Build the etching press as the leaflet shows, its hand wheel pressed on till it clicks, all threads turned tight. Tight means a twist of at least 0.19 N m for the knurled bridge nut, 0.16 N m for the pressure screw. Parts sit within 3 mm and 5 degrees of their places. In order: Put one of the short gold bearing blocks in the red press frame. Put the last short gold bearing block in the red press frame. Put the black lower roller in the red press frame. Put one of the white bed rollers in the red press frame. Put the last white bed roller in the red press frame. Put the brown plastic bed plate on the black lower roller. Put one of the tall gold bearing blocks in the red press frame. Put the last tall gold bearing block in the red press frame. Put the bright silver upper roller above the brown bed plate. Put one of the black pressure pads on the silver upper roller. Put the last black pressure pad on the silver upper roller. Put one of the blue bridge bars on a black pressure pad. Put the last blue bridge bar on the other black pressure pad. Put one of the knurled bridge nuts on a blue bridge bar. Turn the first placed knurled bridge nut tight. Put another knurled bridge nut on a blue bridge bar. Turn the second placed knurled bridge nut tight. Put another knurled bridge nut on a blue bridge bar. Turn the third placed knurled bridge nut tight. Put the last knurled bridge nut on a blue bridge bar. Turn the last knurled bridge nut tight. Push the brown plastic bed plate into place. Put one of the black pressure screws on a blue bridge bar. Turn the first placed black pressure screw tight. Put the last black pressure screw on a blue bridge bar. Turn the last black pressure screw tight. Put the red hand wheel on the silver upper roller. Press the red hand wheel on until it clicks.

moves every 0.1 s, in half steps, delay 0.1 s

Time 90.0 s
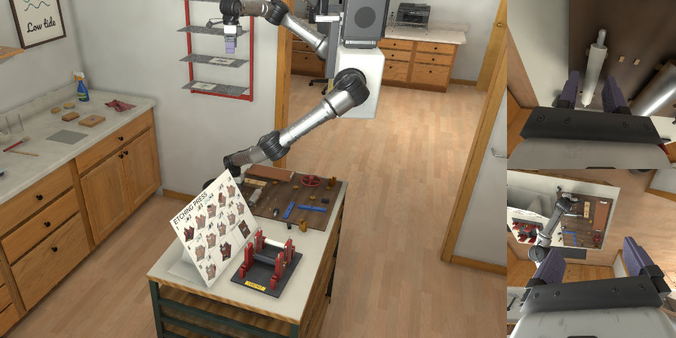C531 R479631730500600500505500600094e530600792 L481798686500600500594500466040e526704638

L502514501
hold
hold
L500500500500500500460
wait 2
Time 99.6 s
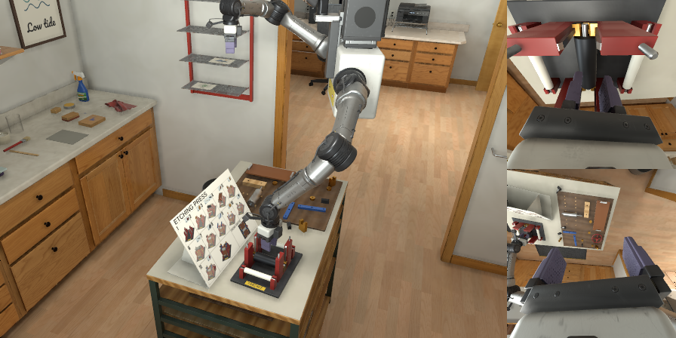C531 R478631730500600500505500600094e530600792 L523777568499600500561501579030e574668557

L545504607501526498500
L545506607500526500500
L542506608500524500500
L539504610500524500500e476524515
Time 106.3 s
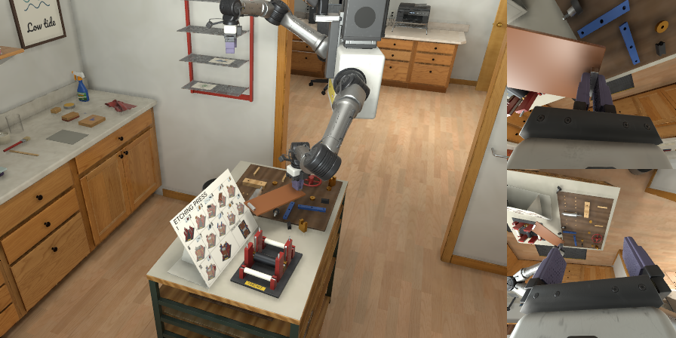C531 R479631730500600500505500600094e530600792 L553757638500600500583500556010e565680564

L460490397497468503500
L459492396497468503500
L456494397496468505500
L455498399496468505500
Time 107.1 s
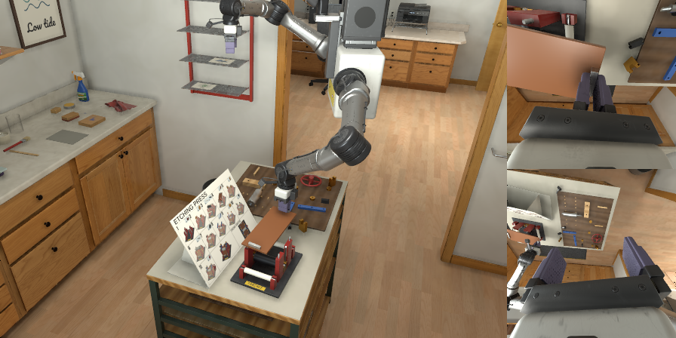C531 R479631730500600500505500600094e530600792 L536758596499600498548502588010e583660553

L493542483
L499526497
hold
hold
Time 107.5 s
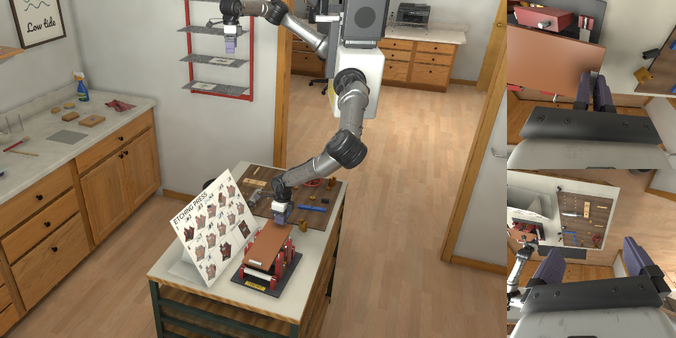C531 R479631731500600500505500600094e530600792 L533767590499600498542502591011e580664554

hold
L497500501496498499500
L493506502496498494500
L492518504496500494500
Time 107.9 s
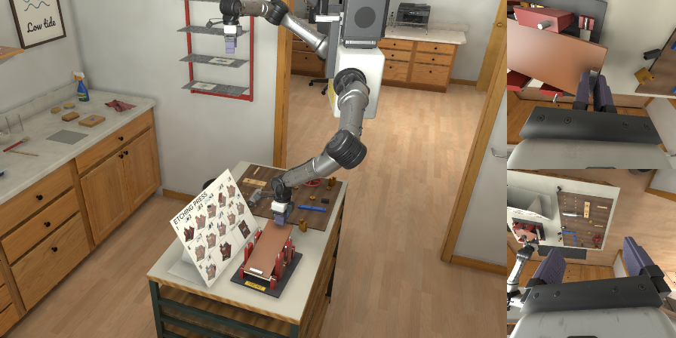C531 R479631730500600500505500600094e530600792 L533767590499600497542503591012e580664554

L494532504e474520512
L495548502
L493558502500502500500
L494554504
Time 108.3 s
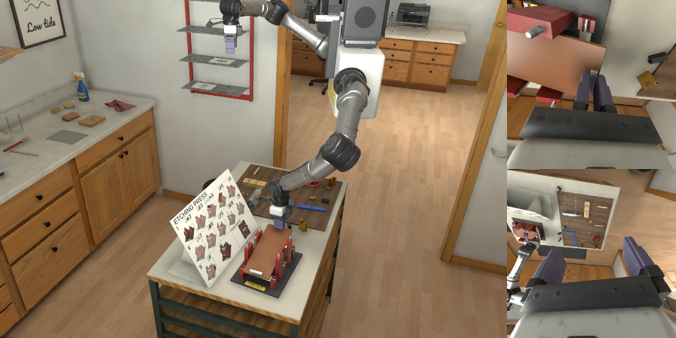C531 R479631730500600500505500600094e530600792 L532773590502600495541504591011e575669557

L494542504
L495528502
L494520504
L494510504
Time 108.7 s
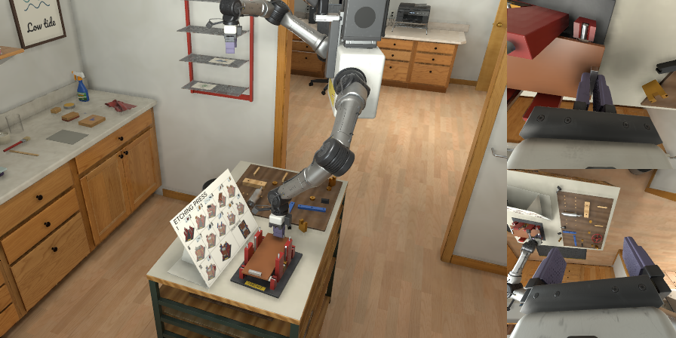C531 R479631730500600500505500600094e530600792 L533783590503600495541504591010e572675559

hold
hold
L494492504
L494474504
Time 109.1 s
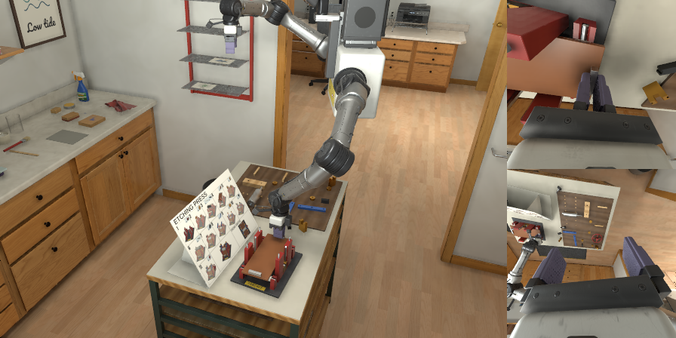C531 R479631730500600500505500600094e530600792 L533783590502600495541503591010e573675559

L492456504
L493446502
L493444502
L493446502
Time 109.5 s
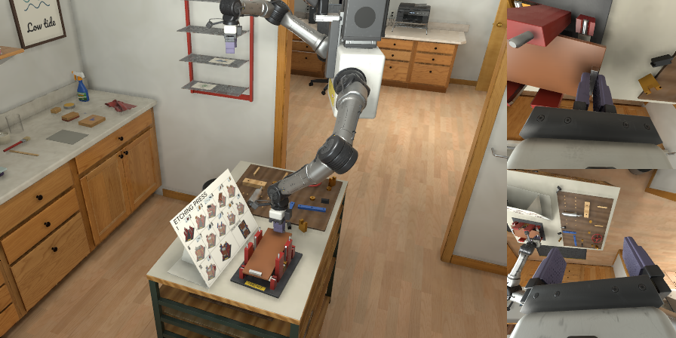C531 R479631730500600500505500600094e530600792 L533775590504600495541503591011e574671557

L493450502
L495456502
L495472502
hold
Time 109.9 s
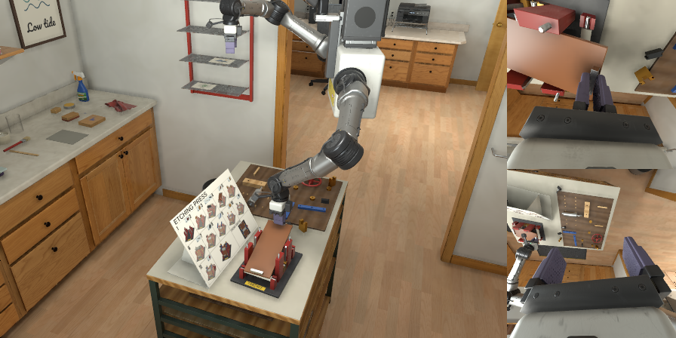C531 R479631730500600500505500600094e530600792 L532766590503600495541503591011e578665555

hold
hold
L497500501501502503500
L499502502503502503500
L500504500505502504500
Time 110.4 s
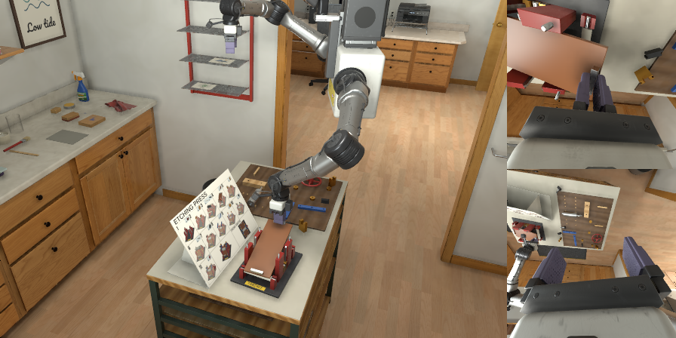C531 R479631730500600500505500600094e530600792 L532766590503600495541503591011e578665555

L502506501
L504506501503500503500
L504506499504500501500
L505514498
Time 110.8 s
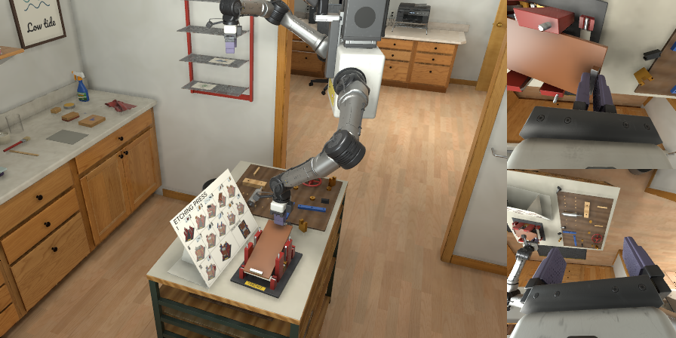C531 R479631731500600500505500600094e530600792 L533767590500600498541502591011e579664555

L503522499503500499500
L502532501
L503538499
L503540499
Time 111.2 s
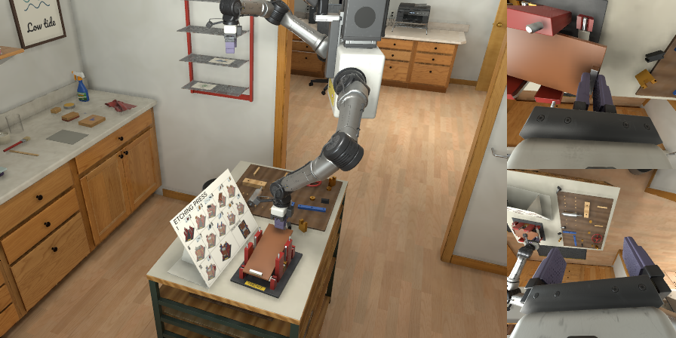C531 R478631731500600500505500600094e530600792 L533772590500600500542500591010e578667555

L502538501
L500534500
L500528500
L500522500
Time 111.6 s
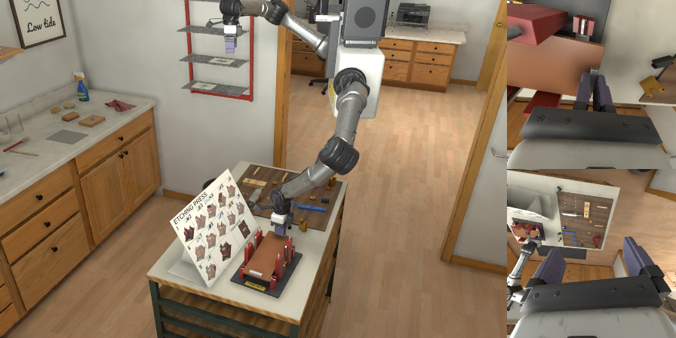C531 R479631731500600500505500600094e530600792 L534780590500600499541500591010e576672557

L500516500
L500508500
L500502500502500501500
hold
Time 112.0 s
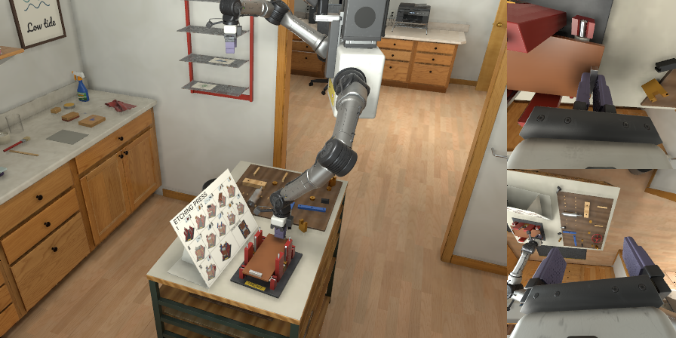C531 R478631730500600500505500600094e530600792 L534783590500600499542500591010e575674558

hold
L500502500502500501510
hold
hold
hold
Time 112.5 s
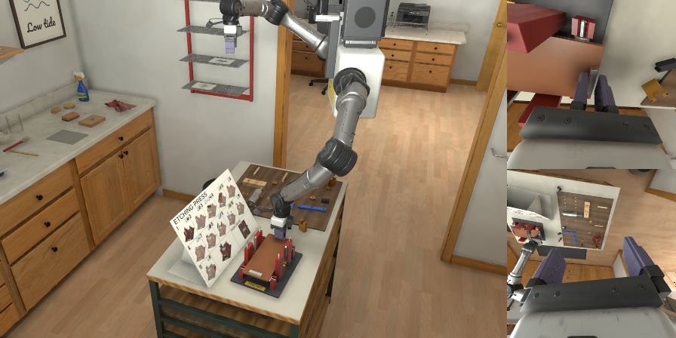C531 R479631730500600500505500600094e530600792 L534783590500600500542500591019e575674558

hold
hold
L501478503
L507460509500504500516
L528464535500516500500e507480492
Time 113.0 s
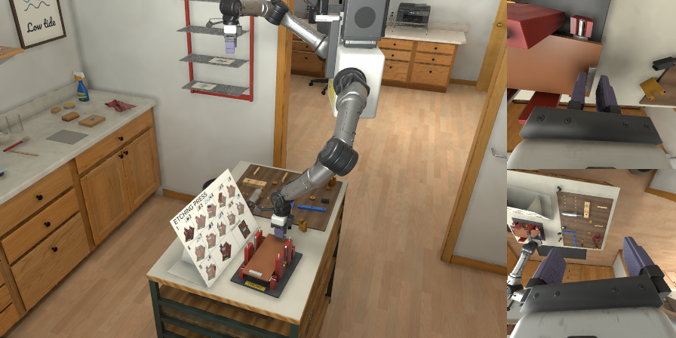C531 R479631731500600500505500600094e530600792 L534781590500600500542500591020e575673558

L552482568500530500500e501494498
L566498587500536500500
L570508589500538500500
L570514591500540500500
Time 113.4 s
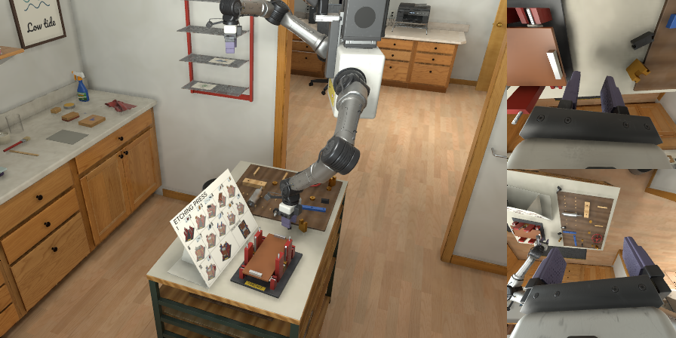C531 R478631730500600500505500600094e530600792 L545777604500600500560500580036e576671557

L570516589500540500500
L560522577500534500500
L548530562500526500500
L528534535500516500500
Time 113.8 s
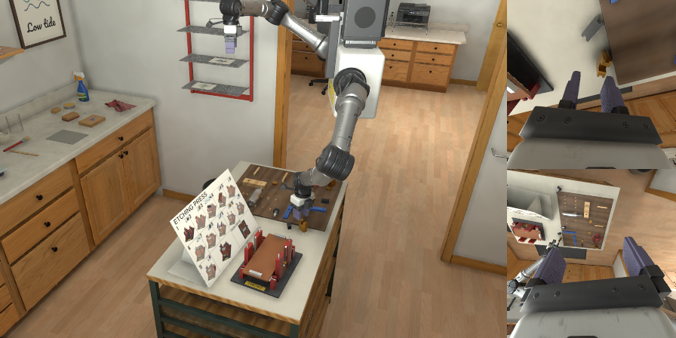C531 R479631730500600500505500600094e530600792 L558782622500600500579500561036e574681561

L510530512
L500518500
hold
hold
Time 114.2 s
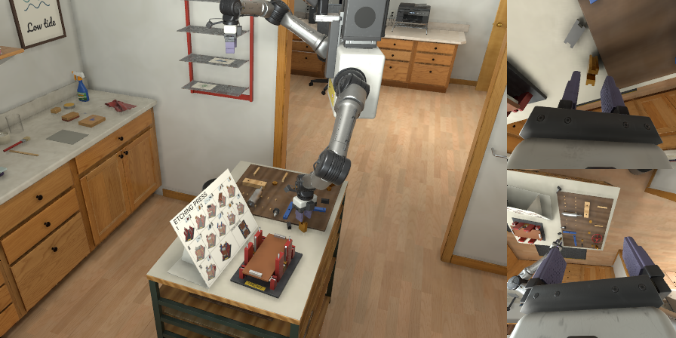C531 R479631730500600500505500600094e530600792 L561787625500600500582500557036e573687564

hold
L503510499
L503522497501500498500
L503528499
L501528498
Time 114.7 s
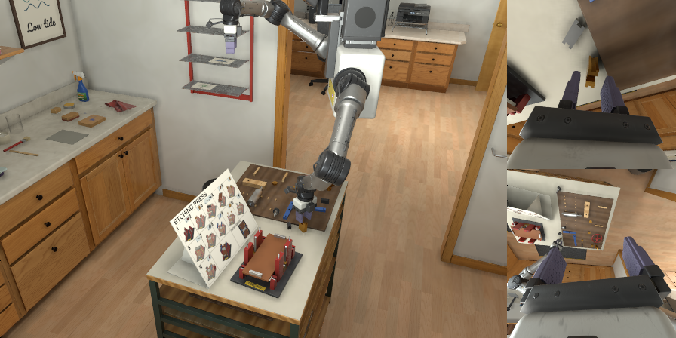C531 R479631730500600500505500600094e530600792 L561789624500600500582500557036e573688565

L502526501
L500524500
L500514500
hold
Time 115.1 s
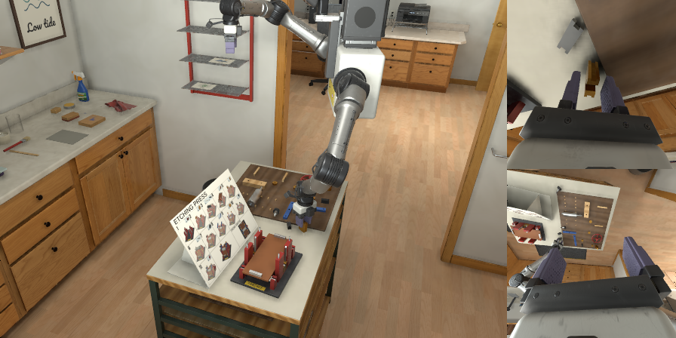C531 R479631730500600500505500600094e530600792 L561795624501600500582499557036e572691567

hold
L500500500500500500464
hold
hold
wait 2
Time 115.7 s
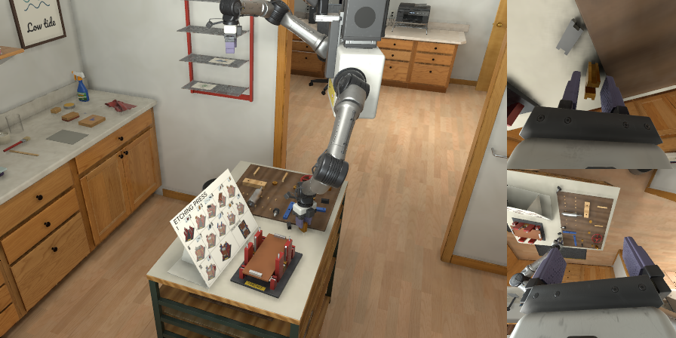C531 R479631730500600500505500600094e530600792 L561795624501600500582499557032e572692567

hold
hold
hold
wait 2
L500482500e494486494
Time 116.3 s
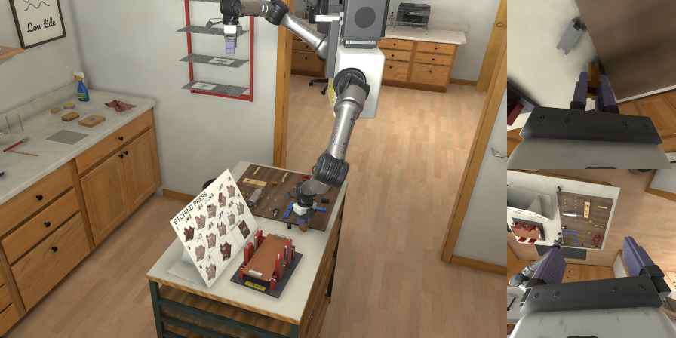C531 R479631730500600500505500600094e530600792 L561795624501600500582499557016e572692567

L498460499500502500500
L493432489500506500500
L492414476500510500500
L484412456500518500500
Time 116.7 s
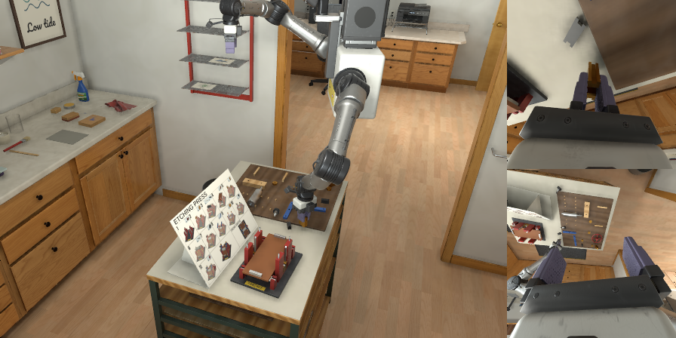C531 R479631731500600500505500600094e530600792 L561785623501600500584499555016e572686564

L477420441500524500500
L472430429500530500500
L471438422499534502500
L468446416499536502500
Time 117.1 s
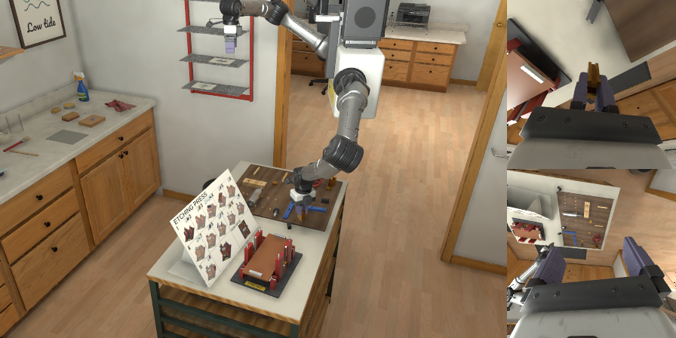C531 R479631730500600500505500600094e530600792 L556768610501600500593499538016e579669556

L466452416500536500500
L466458416500538500500
L468464416499538502500
L469472415497536501500
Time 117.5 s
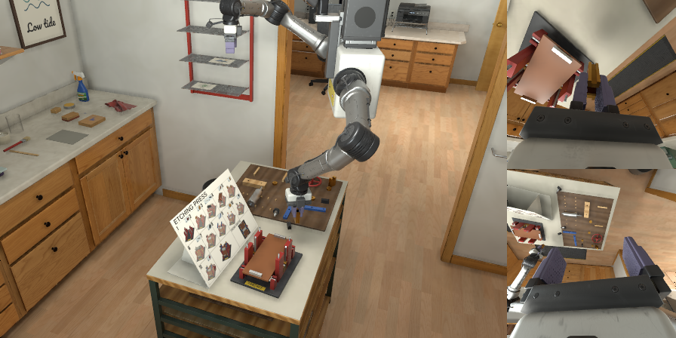C531 R479631730500600500505500600094e530600792 L549759592501600501599499512016e588656552

L467480414497536501500
L466488416500538500500
L468492416500538500500
L468498418497538501500
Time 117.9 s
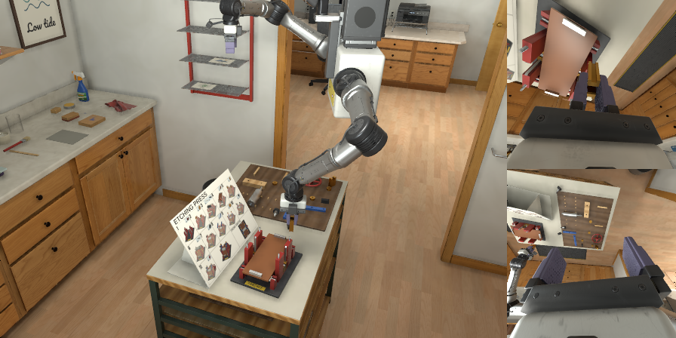C531 R479631731500600500505500600094e530600792 L542755574501600501599499485016e593650551

L469506419497536501500
L474518431500530500500
L479526446500524500500
L489530471
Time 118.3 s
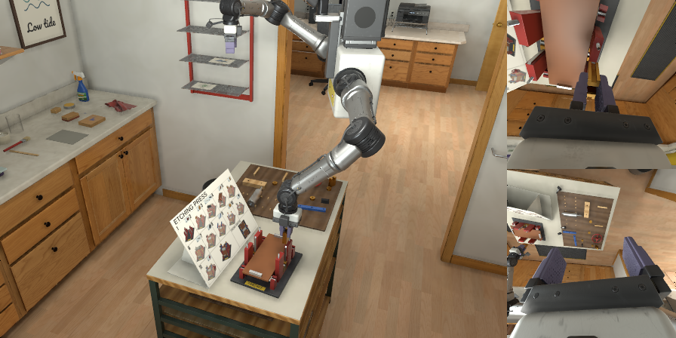C531 R479631730500600500505500600094e530600792 L536757559500600501593500462016e592651551

L498526489498506499500
L501516498
hold
hold
